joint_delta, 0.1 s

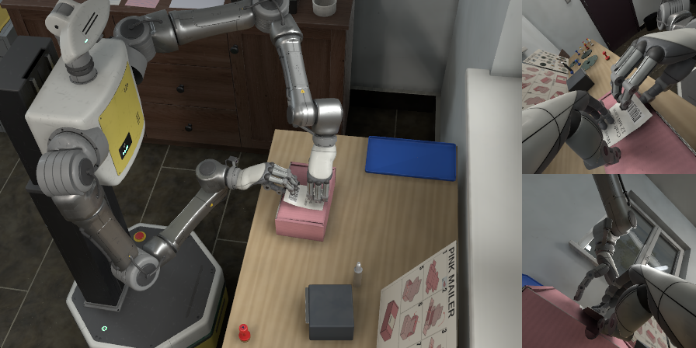R joints 11 5 -58 97 -80 -66 84, 547 43 847, 85 -5 -52, 52 -4 85, 27, tips 14 26 134, 25 70 136, 7 69 136, -12 70 131. L joints 84 47 -93 101 103 -41 -28, 618 65 832, 1 12 -99, 0 99 12, 41, tips 14 -22 134, 26 -80 135, 6 -79 135, -11 -79 131. Torso joints 666. Base. Camera 777 -1093 2259, -17 63 -76, 98 19 -6

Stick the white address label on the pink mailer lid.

R499500500502501500498498t500502500i500500500m500500500r500501501 L498491492493496495503509t500500500i502489501m499494503r500500500 B500500500
